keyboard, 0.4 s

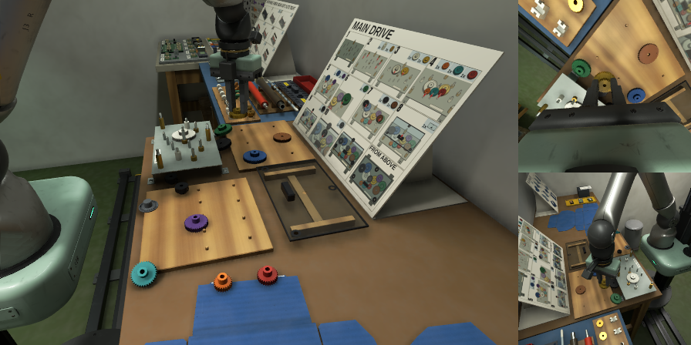R -55 273 744, 0 100 1, 89 0 -45, 21. Base. Camera 362, -1 53 85, 100 2 0

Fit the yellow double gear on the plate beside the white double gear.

> a64 r19 s60 q6 x4
